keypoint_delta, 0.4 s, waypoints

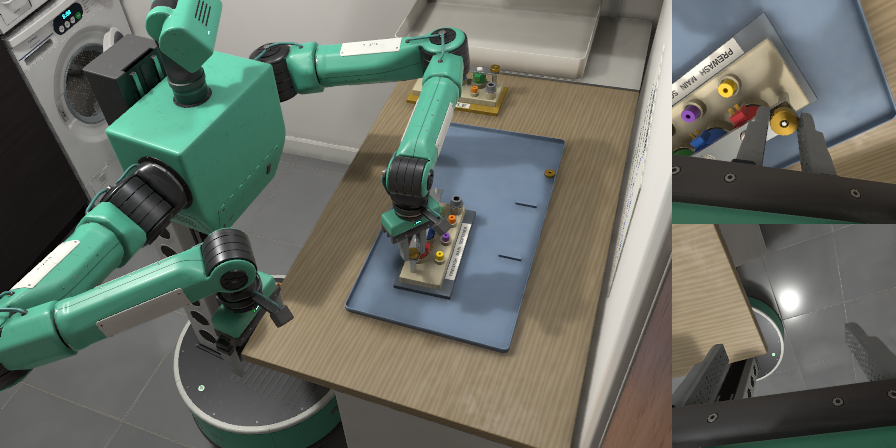R -237 916 623, 0 100 0, -50 0 -87, 110. L 37 1055 916, 0 100 -1, -90 -1 -44, 27. Base. Camera 1161, -8 72 69, 99 12 0

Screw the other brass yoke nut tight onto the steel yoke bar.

R501500501499499500499499500 L500490500490499496511499506 B500500500
